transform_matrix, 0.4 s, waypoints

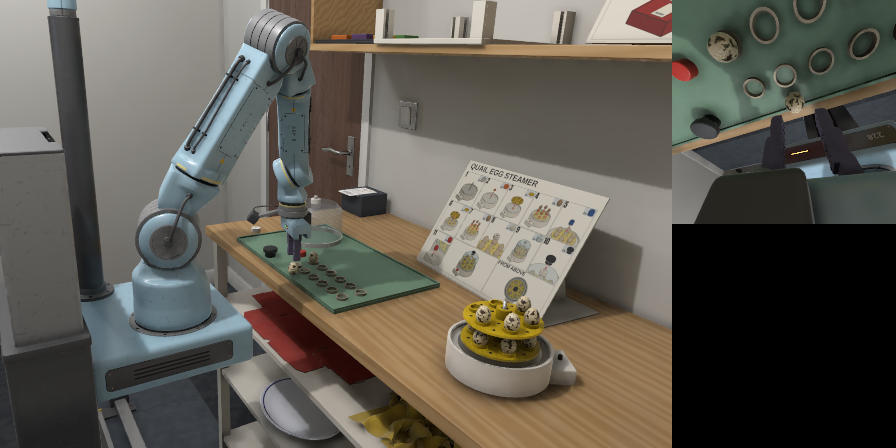R 376 98 66, 0 1 -100, -17 -99 -1, 32. Base. Camera -208 -975 514, 53 80 -30, 84 -54 4
matrix: 0.985 -0.172 0.000 0.376 -0.172 -0.985 0.008 0.098 -0.002 -0.008 -1.000 0.066; gripper: 0.032
base: 0.000 0.000 0.000

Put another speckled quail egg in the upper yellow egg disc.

matrix: 0.985 -0.172 -0.002 0.374 -0.172 -0.985 0.008 0.098 -0.003 -0.007 -1.000 0.034
